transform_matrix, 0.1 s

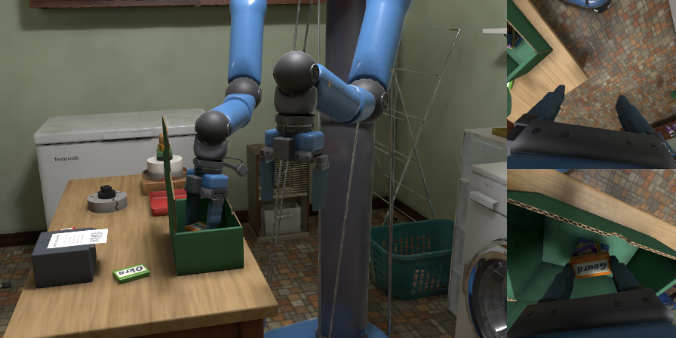R 522 -35 912, 20 -4 -98, 18 98 0, 65. L 569 237 1043, 8 1 -100, -6 100 1, 94. Base. Camera 1320 716 1351, -77 -58 -27, -60 80 -2
right matrix: -0.963 0.181 0.202 0.522 0.177 0.984 -0.037 -0.035 -0.205 0.000 -0.979 0.912; gripper: 0.065
left matrix: -0.995 -0.062 0.077 0.569 -0.061 0.998 0.012 0.237 -0.078 0.008 -0.997 1.043; gripper: 0.094
base: 0.000 0.000 0.000

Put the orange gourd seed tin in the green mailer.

right matrix: -0.962 0.183 0.202 0.522 0.179 0.983 -0.038 -0.035 -0.205 0.000 -0.979 0.906; gripper: 0.080
left matrix: -0.995 -0.062 0.077 0.569 -0.061 0.998 0.012 0.237 -0.078 0.007 -0.997 1.043
